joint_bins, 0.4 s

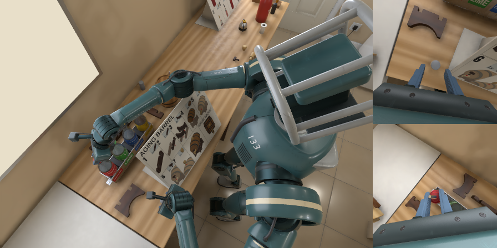R joints 85 -6 -77 45 -115 68 24, 657 90 1023, 46 24 -86, 46 -89 0, 21. L joints 64 62 -86 132 -131 72 57, 387 194 893, 36 -10 -93, -31 -95 -1, 48. Torso joints 418. Base. Camera 265 305 1766, 8 -47 -88, -99 -12 -3

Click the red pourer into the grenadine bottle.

127 128 128 128 128 128 128 91 128 128 128 128 128 128 128 111 128 128 128 128
